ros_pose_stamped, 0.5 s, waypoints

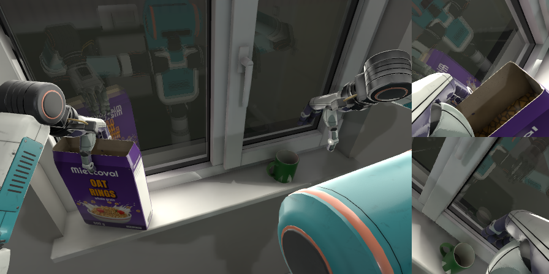R 383 -180 288, 0 0 -100, 100 0 0, 93, tips 15 -10 122, 21 103 119, 4 105 123, -13 105 119, -28 101 98. L 494 354 268, -5 3 -100, -89 45 6, 63, tips 16 -9 123, 21 -89 123, 3 -86 123, -13 -86 119, -28 -100 99. Camera -13 254 661, 76 -26 -60, -32 -95 0
right_pose: {position: {x: 0.3834, y: -0.1800, z: 0.2875}, orientation: {x: -0.707, y: -0.707, z: 0.001, w: 0.000}}
right_gripper: {position: 0.0931}
right_thumb: {thumb_x: 0.0149, thumb_y: -0.0097, thumb_z: 0.1220}
right_index: {index_x: 0.0213, index_y: 0.1034, index_z: 0.1191}
right_middle: {middle_x: 0.0039, middle_y: 0.1051, middle_z: 0.1229}
right_ring: {ring_x: -0.0125, ring_y: 0.1054, ring_z: 0.1195}
right_little: {little_x: -0.0284, little_y: 0.1015, little_z: 0.0984}
left_pose: {position: {x: 0.4940, y: 0.3540, z: 0.2682}, orientation: {x: 0.526, y: -0.850, z: -0.027, w: 0.011}}
left_gripper: {position: 0.0635}
left_thumb: {thumb_x: 0.0159, thumb_y: -0.0093, thumb_z: 0.1228}
left_index: {index_x: 0.0211, index_y: -0.0894, index_z: 0.1227}
left_middle: {middle_x: 0.0035, middle_y: -0.0861, middle_z: 0.1230}
left_ring: {ring_x: -0.0129, ring_y: -0.0858, ring_z: 0.1195}
left_little: {little_x: -0.0281, little_y: -0.1000, little_z: 0.0990}

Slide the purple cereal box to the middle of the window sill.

right_pose: {position: {x: 0.3827, y: -0.1807, z: 0.2879}, orientation: {x: -0.707, y: -0.707, z: 0.000, w: 0.000}}
left_pose: {position: {x: 0.4994, y: 0.2464, z: 0.2682}, orientation: {x: 0.636, y: -0.771, z: -0.027, w: 0.016}}
left_gripper: {position: 0.0484}
left_thumb: {thumb_x: 0.0149, thumb_y: -0.0383, thumb_z: 0.1168}
left_index: {index_x: 0.0211, index_y: -0.0834, index_z: 0.1237}
left_middle: {middle_x: 0.0038, middle_y: -0.0757, middle_z: 0.1219}
left_ring: {ring_x: -0.0126, ring_y: -0.0816, ring_z: 0.1195}
left_little: {little_x: -0.0280, little_y: -0.1000, little_z: 0.0991}
